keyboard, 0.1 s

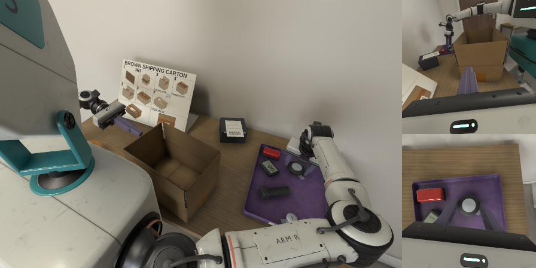R 414 613 485, 21 94 27, 79 0 -61, 67. L -235 507 559, 85 31 -42, -44 0 -90, 0. Base. Camera 642, 2 67 74, 100 -3 0

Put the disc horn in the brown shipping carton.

R> x13
